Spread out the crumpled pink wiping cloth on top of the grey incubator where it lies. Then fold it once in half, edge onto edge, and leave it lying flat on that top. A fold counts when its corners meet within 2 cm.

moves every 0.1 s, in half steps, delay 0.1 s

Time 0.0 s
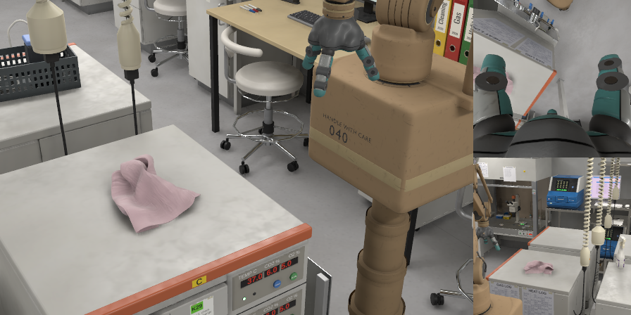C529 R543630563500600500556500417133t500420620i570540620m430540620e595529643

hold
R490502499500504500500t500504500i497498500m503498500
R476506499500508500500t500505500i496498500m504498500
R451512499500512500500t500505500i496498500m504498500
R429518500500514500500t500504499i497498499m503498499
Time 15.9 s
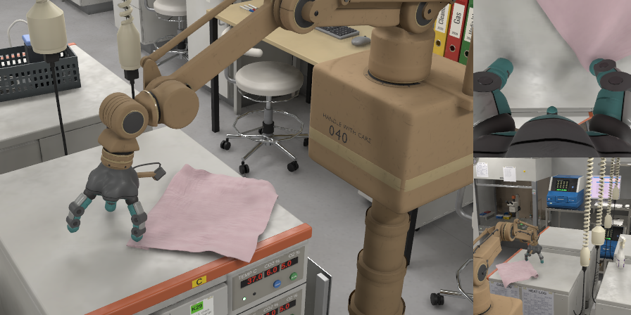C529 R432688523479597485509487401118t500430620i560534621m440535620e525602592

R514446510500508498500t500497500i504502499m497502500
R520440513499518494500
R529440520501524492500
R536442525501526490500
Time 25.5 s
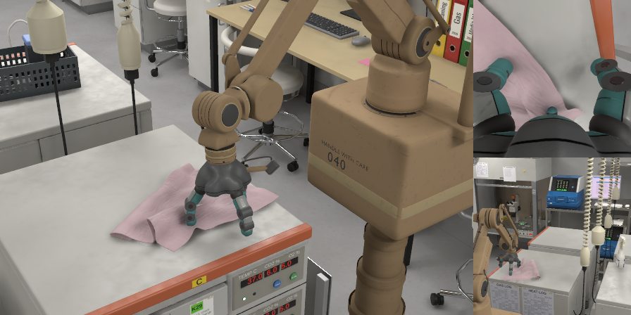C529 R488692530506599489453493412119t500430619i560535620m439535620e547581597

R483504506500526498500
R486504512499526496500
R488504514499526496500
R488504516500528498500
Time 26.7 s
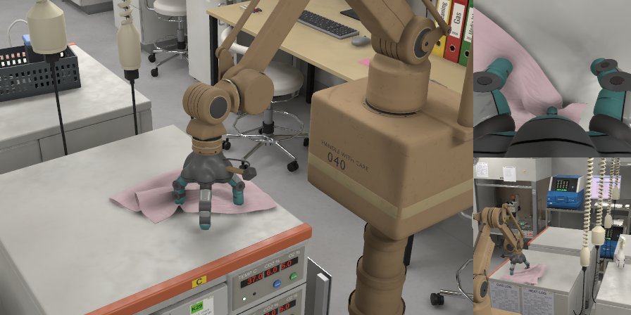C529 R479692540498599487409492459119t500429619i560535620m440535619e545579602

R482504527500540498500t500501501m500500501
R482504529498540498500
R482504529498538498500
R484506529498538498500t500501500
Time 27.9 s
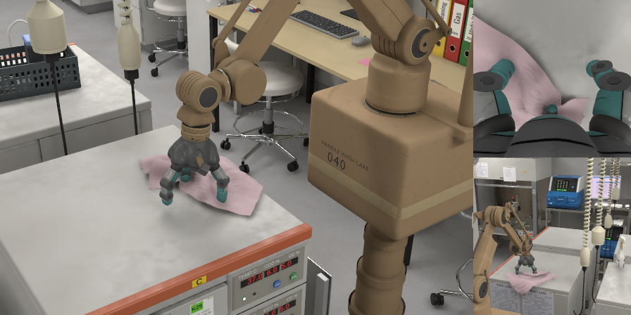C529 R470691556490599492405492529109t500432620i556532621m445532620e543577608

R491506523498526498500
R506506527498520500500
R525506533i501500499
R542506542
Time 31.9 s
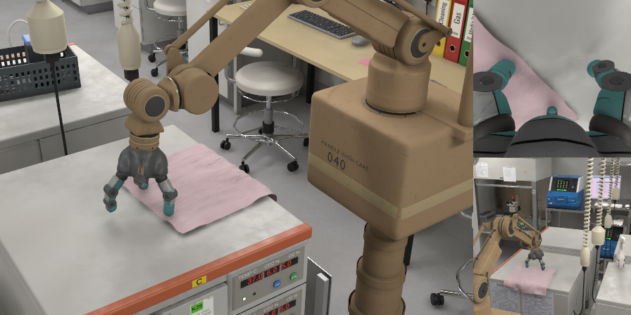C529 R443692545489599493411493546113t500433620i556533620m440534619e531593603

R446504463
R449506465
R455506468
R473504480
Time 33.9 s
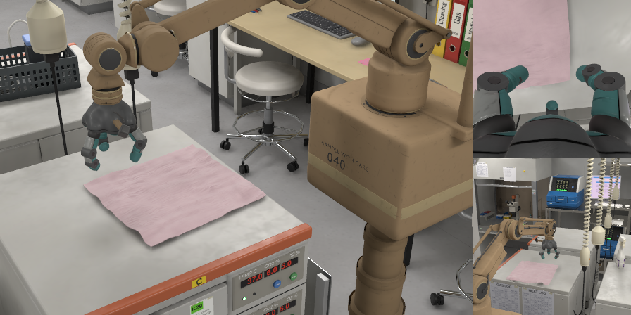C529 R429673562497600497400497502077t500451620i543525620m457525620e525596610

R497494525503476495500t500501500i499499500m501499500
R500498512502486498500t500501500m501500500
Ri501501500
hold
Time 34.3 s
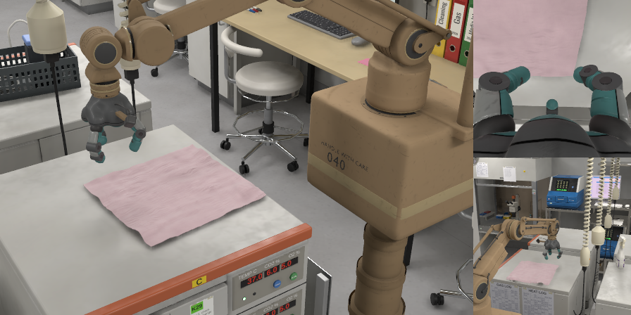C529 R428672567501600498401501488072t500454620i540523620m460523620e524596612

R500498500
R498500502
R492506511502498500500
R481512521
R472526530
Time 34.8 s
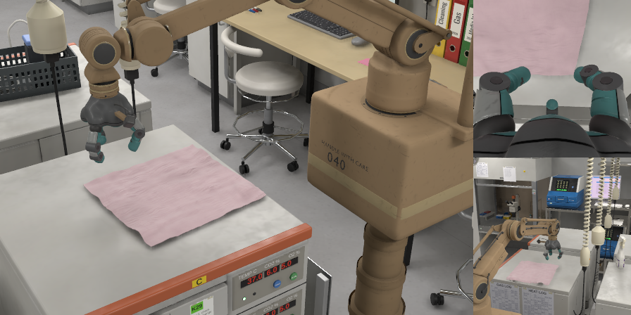C529 R427672568501600499401501487071t500454620i540523620m460523620e524597613

R469538535500498502500
R476546528
R484548518502498502500
R493550509502498500500
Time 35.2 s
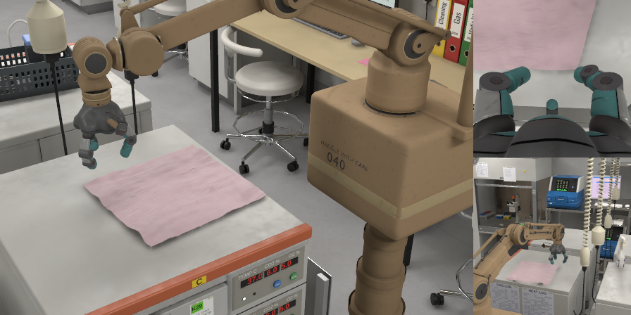C529 R421681574500600500401500486071t500454620i540523620m460523620e520603614

R499550504500498500500
R500546502
R500534500
R500520500
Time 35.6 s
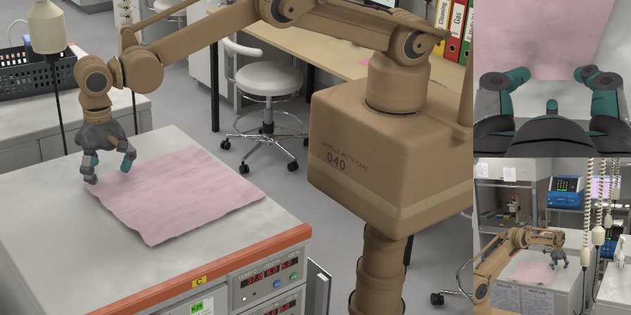C529 R421691575500600500401500485071t500454620i540523620m460523620e518608614

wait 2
Rt500499500
Rt500502500i499499500m502499500
Rt500505500i496498500m505497500
hold
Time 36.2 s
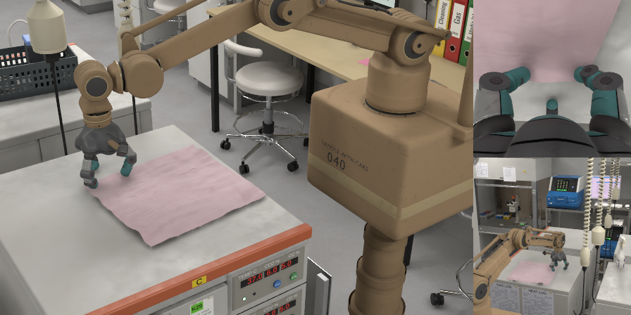C529 R420692575500600500401500485071t500454619i540523620m460523620e517610614

Rt500505500i496498500m505497500
Rt500505500i496498500m505497500
Rt500505500i496498500m505497500
Rt500505500i496498500m505497500
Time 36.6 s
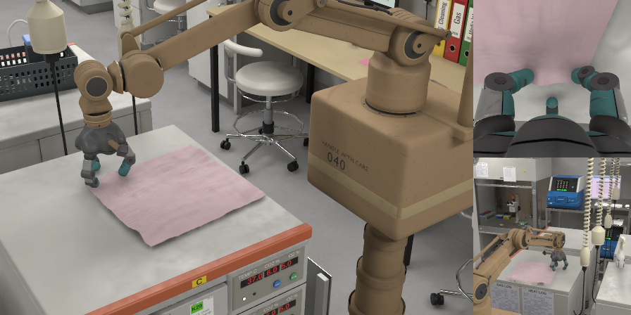C529 R421692575500600500401500485058t500461619i535520620m466519620e517610614

Rt500505500i496498500m505497500
Rt500505500i496498500m505497500
Rt500505500i496498500m505497500
Rt500505500i496497500m505497500
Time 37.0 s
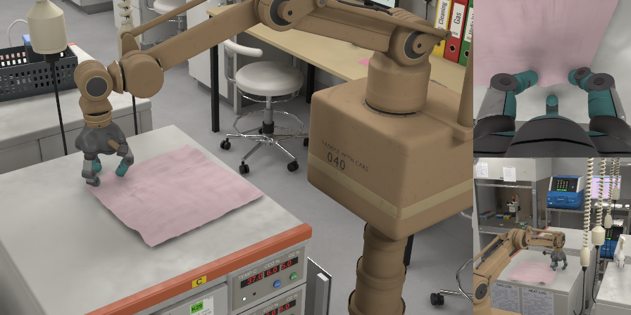C529 R421692575500600500401500485049t500466619i532518620m471517620e517610614

Rt500505500i495497500m505497500
Rt500505500i495497500m505497500
Rt500505500i495497500m505497500
Rt500505500i495497499m506497499
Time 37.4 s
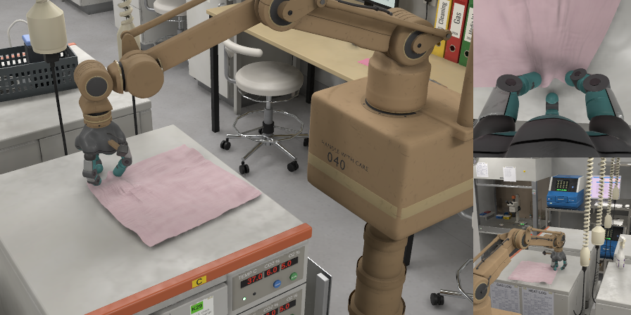C529 R421692575500600500401500485036t500472620i527516620m477513620e517610614

Rt500505500i495497499m507496502
Rt500505500i495497500m507496502
Rt500505500m507496501
Rt500505500i496497500m505497499
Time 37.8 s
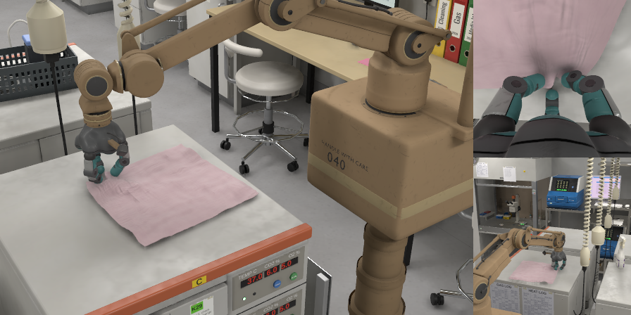C529 R420692575500600500401500485023t500478620i522513620m484509623e517609614

Rt500505500i494496503
Rt500505500i494496503m503498499
Rt500505500i494496501
Rt500506500i496498499m502499499
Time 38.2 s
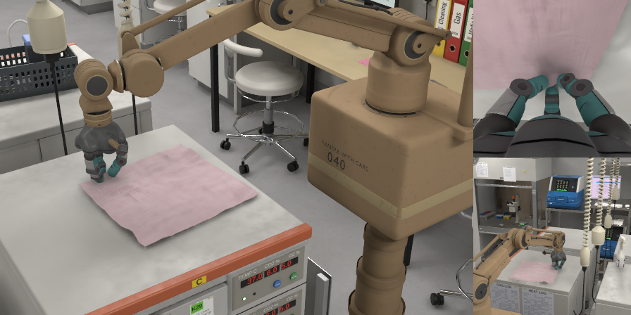C529 R421692575500600500401500485011t500483620i516509622m489507621e517609614

Rt500506499i497498498m499500500
Rt500506498
Rt500505498m501500500
Rm502499499
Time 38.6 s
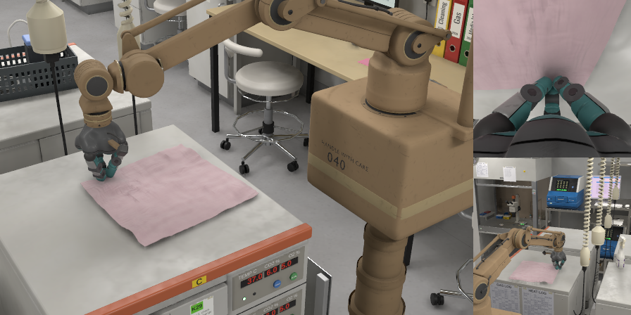C529 R421692575500600500401500485002t500490619i511506620m490506620e517609614

Rt500503498m503498498
Rt500504498m506497497
Rt500503499i504502503
hold
Rt500503498
Rt500504498m503498498
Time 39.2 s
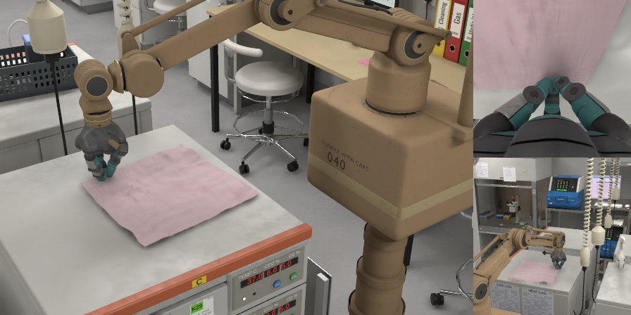C529 R421692575500600500401500485001t500491619i512507621m492505619e517609614

Rt500503499
Rm501500500
Rt500504498
hold
Rm501499499
hold
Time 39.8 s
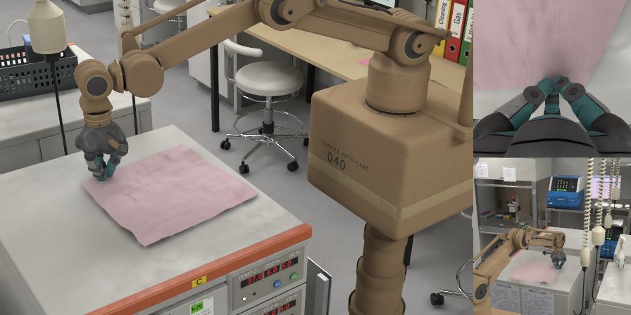C529 R421692575500600500401500485001t500492619i512507621m490506620e517609614

Rm496502502
Rm495503503
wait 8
Rt500503498i497498498m506497497
Rt500512491i484490486m519489485
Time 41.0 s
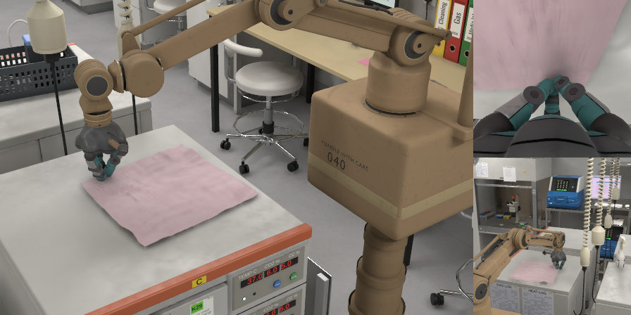C529 R421692575500600500401500485004t500493618i512507621m486508622e517609614

Rt500520482i474485472m529483470
Rt500522478i472484467m529483465
Rm528484467
Rt500521479
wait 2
R502486498
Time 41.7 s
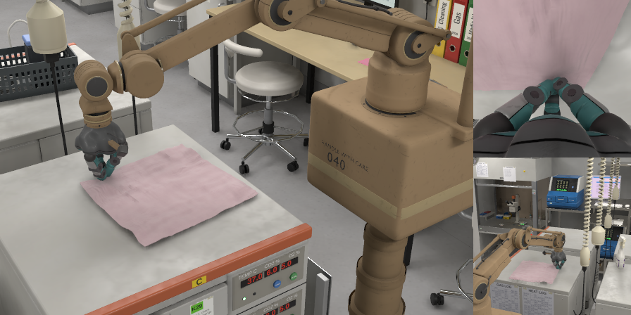C529 R420692575500600500401500485000t500495617i509505619m491505620e517609614

R501474496
R503468495
R504472497
R502484500t500497502i504502502m503498498
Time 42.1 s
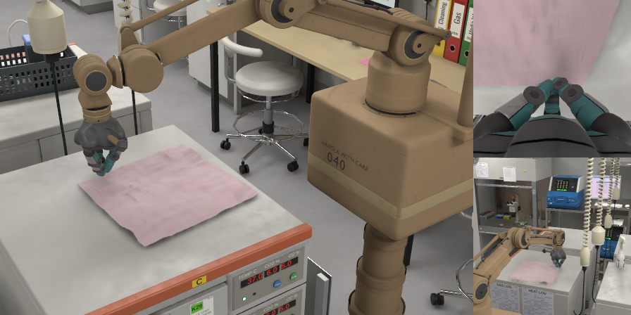C529 R421688574500600500401500485000t500495617i509505619m491505620e518608614

Rt500498501i503501501m502499498
Ri502501501m503498498
Rt500495502m498501501
Rt500489503i503501502m496502502
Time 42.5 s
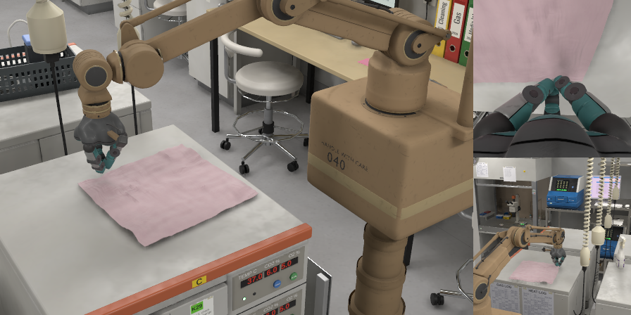C529 R421686574500600500401500485001t500493618i512507621m489506620e518607614

R500500502500498500500t500487502i505503500m494503500
R496500503t500486501i509505498m490506499
R494500503t500486501i511506498m488507499
R494502503t500488499i513508499m486508499
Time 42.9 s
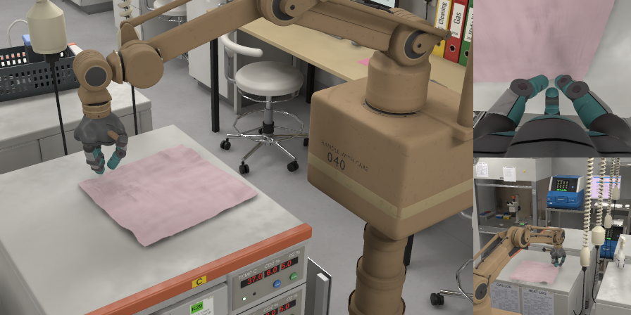C529 R421687574500600500401500484014t500480620i515508621m486508620e518607614

R494502503t500488499i513508500m487508500
R495502505t500489499i513507500m488507500
R495502505t500488500i512507500m488507500
R493502505t500488500i512507500m488507500
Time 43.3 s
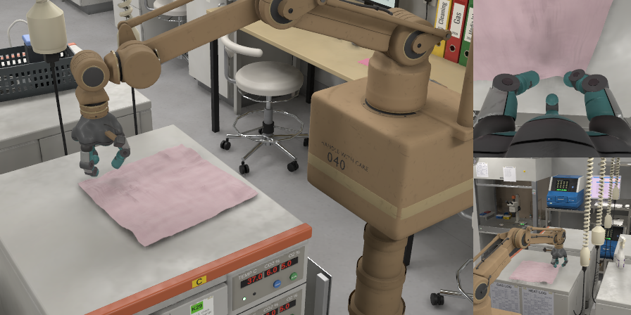C529 R419687575500600500401500484049t500464620i530517619m470517620e517609614

R493502505
R492502503
R492502503
R494502503
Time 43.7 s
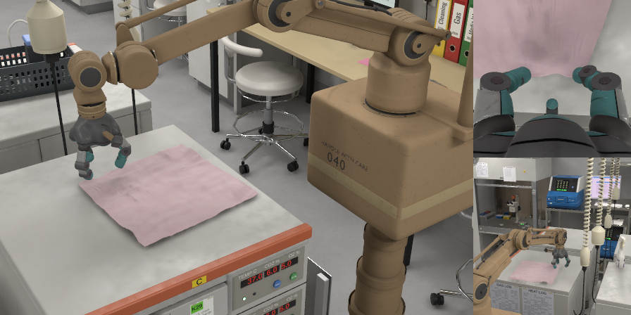C529 R418688576500600500401500484070t500454620i539522620m461523620e516611615

R495502505
hold
R496500503
hold
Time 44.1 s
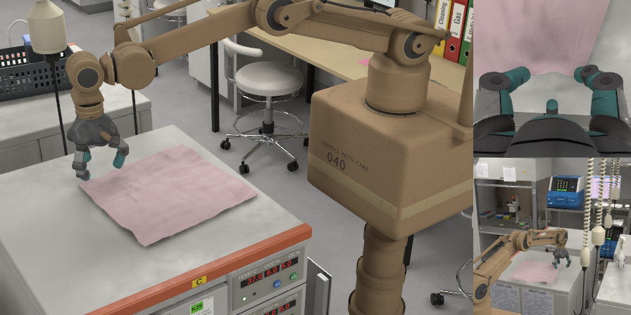C529 R416688577500600500401500484072t500454620i540523620m460523620e515613615

R498504502
R500512502
R500520500
R500520500
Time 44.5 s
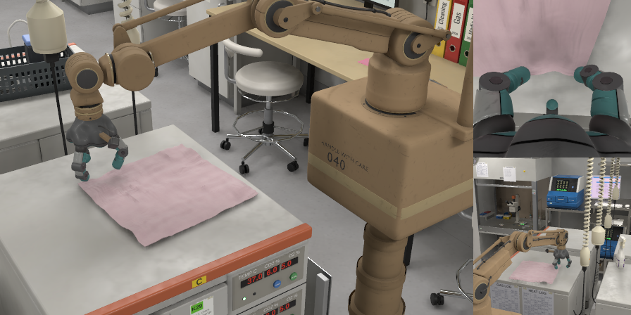C529 R416690577500600500401500484072t500454620i540523619m460523620e515615615

R500516500
hold
hold
R500504500
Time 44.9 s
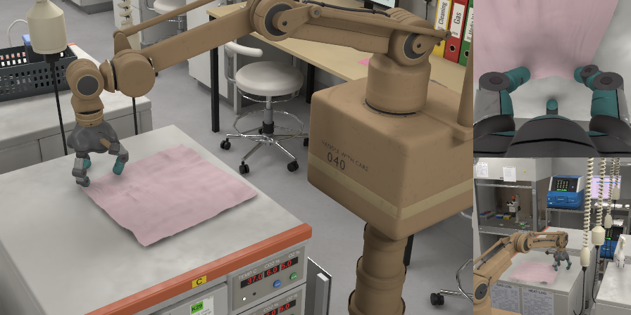C529 R416692577500600500401500484072t500454619i540523619m460523620e515616615

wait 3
R500504500t500502500i498499500m502499500
Rt500505500i496498500m505497500
hold
Rt500505500i496498500m505497500
Rt500504500i496498500m505497500
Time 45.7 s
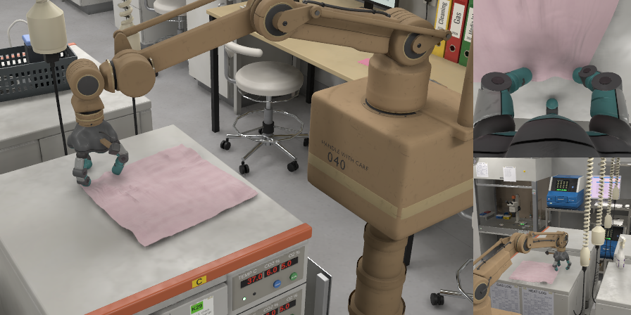C529 R416693577500600500401500484064t500458619i537522619m464521620e515616615

Rt500504500m505497500
Rt500504501i497498501m505497500
Rt500504501i497498501m505497500
Rt500504500i496498500m505497500
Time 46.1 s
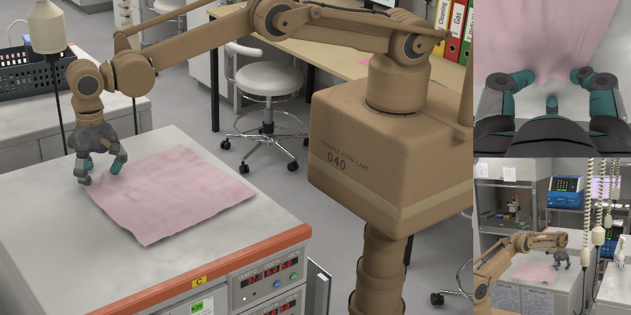C529 R416693577501600500401501484055t500462620i534520619m469518620e515616615

Rt500505500i496498500m505497500
Rt500505500i496498500m505497500
Rt500505500i496498500m505497500
Rt500505500i496498500m505497499
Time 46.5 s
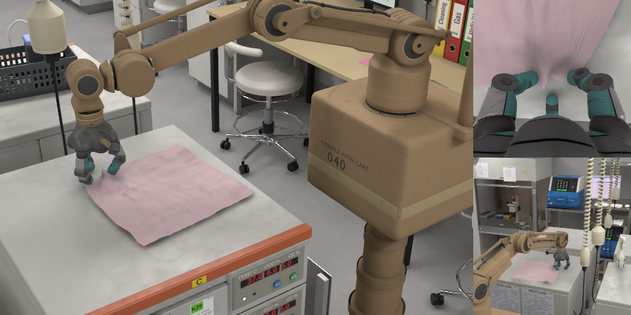C529 R416693577501600500401501484045t500467619i531518619m473515620e515616615

Rt500505500i496498500m505497499
Rt500504500i496498500m505497499
Rt500504500i496498500m504498500
Rt500504500i496498500m504498501
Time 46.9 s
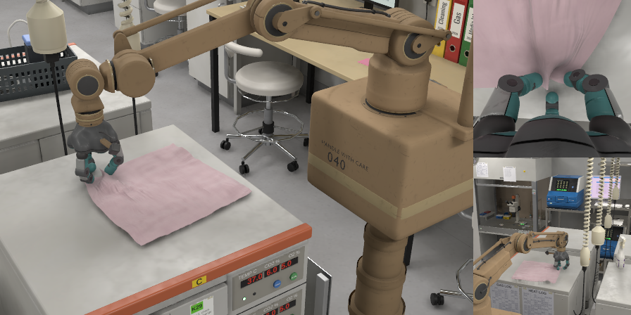C529 R416693577500600500401500484032t500474619i526515619m479512619e515616615

Rt500504501m505497504
Rt500503501i497498501m506497503
Rt500504500i496498500m505497500
Rt500505500i496498500m503498499
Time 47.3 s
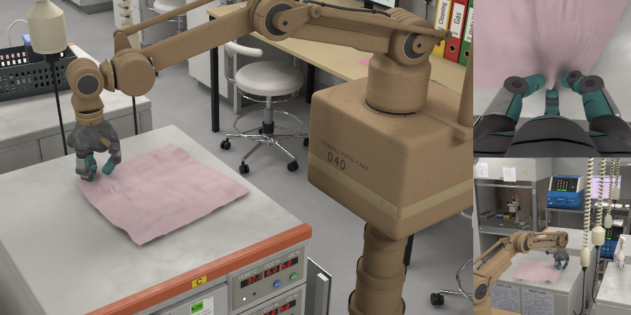C529 R416692577500600500401500484022t500478620i522513620m486508622e515615615

Rt500505500i494497502
R502508498t500505500i494497503
Rt500506499i493496501
Rt500506500i499500500
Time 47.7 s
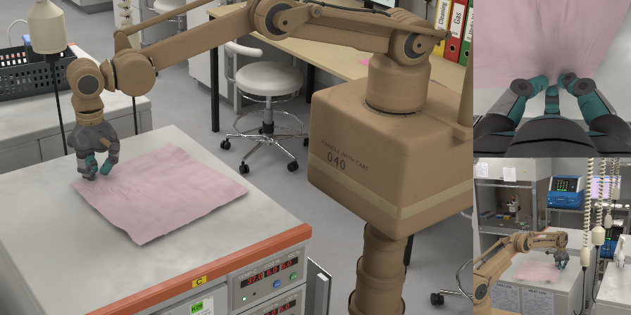C529 R416692577500600500401500484013t500483620i516509621m488507621e515615615

Rt500506499i503502499
Rt500504498i501500499m499500500
Rt500512491i484491491m515491490
R500508500t500519483i472484478m527485475
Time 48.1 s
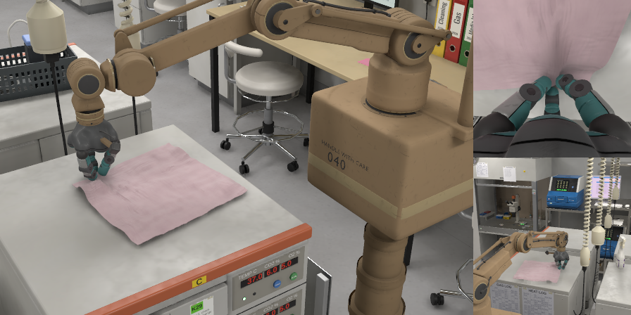C529 R416692577500600500401500484008t500489620i515509621m487508622e515615615

Rt500521479i470482468m529483466
Rt500521481i473484467m527485467
Rt500523480i473484465m527484465
hold
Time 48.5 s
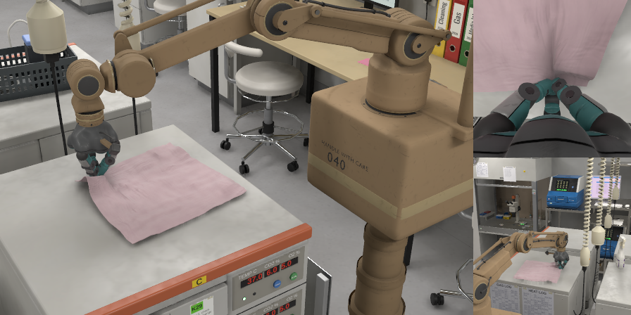C529 R416693577500600500401500484000t500492617i508504619m492504619e515615615

Rt500523479
Rt500523478
Rm528484464
R500498500
R502482498
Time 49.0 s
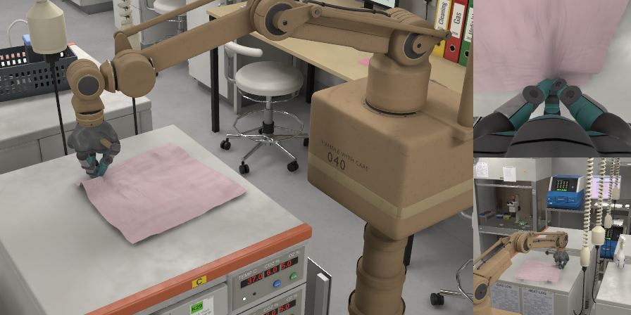C529 R416693577500600500401500484000t500493618i508505619m492505619e515615615

R501468496
R503460495
R504466497
hold
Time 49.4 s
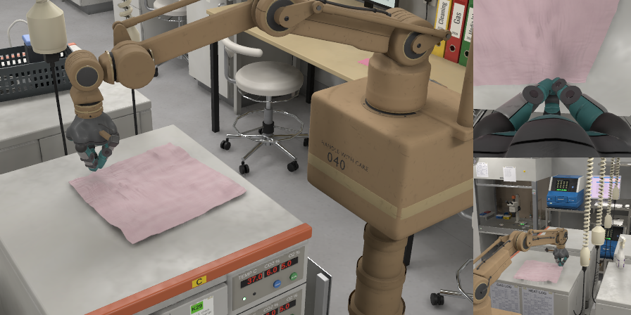C529 R416686576500600500401500484000t500493618i508505619m492505619e515613615

hold
R502500500
hold
Rt500522479i474485467m526485467
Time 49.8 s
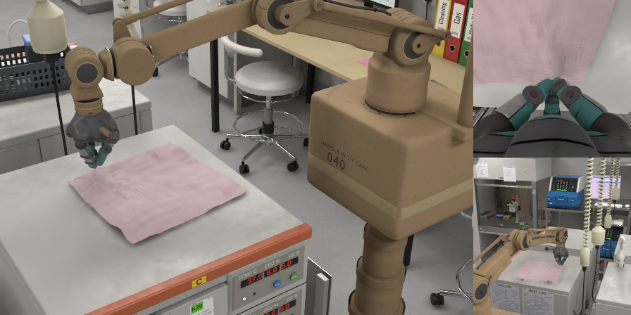C529 R416685576500600500401500484000t500493618i508505619m492505619e516612615

Rt500517484i478488476m522487475
Rt500512488i483490481m517490481
Rt500495500i500500497m500500497
R500500502t500475506i521512505m479512505
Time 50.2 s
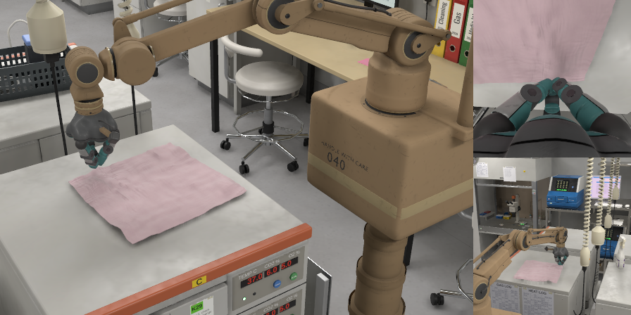C529 R416685576500600500401500484000t500492617i509505619m491505619e516612615

R501500504t500456506i542524503m458524503
R499500504t500451502i542524502m458524502
R499500504502500502500t500467497i533519497m467519497
R499500506t500480496i519511496m481511496
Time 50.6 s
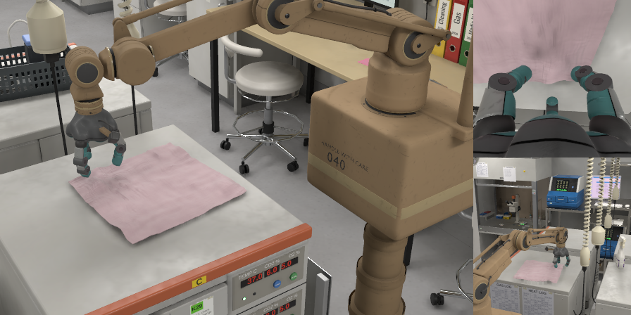C529 R416685576500600500401500484078t500449623i542524623m458524623e516612615

R499500506
R497502508
R497502508500498502500t500499499i502501499m498501499
R497502508502498502500
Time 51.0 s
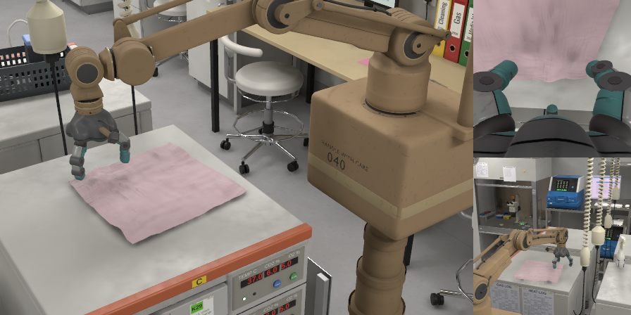C529 R415686578499600501401499484107t500436620i555532620m445532620e516611615

R499500508
R497502508502500502500t500501500i499500500m501500500
R497502510
R497502510502498502500
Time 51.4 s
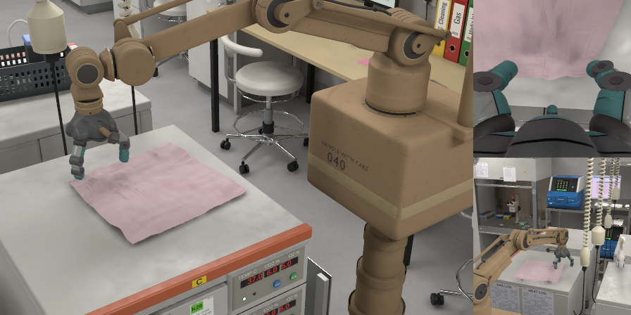C529 R415687579498600503401498483107t500436619i555532620m445532620e516611616

R497502508
R497502508
R497502508500500502500
R497502508502500502500
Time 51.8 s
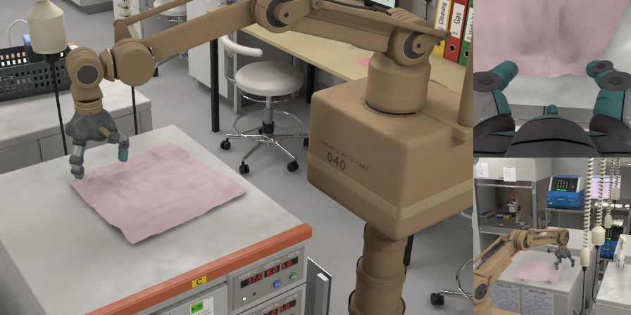C529 R414687581497600503402498482106t500437619i555532620m445532620e516611616

R499500508502500502500
R499500506
R499500506500500502500
R499502506
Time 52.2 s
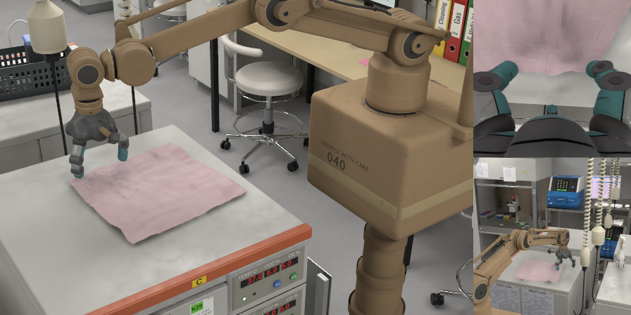C529 R414688583496600505402497482106t500437619i555532620m445532620e516611617

R499500506
R499500504502498500500
hold
R500506500
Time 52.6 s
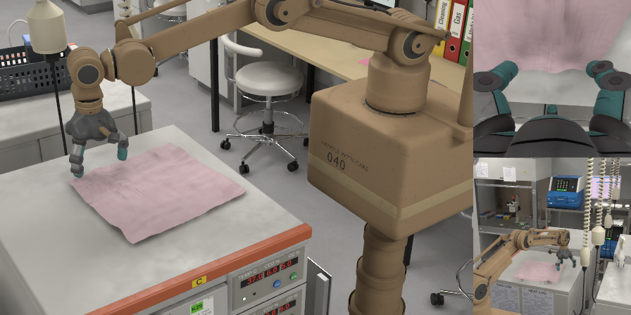C529 R413688584496600505402497481106t500437619i555532620m445532620e515611617

R500516500
R500522500
R500522500
R502516500
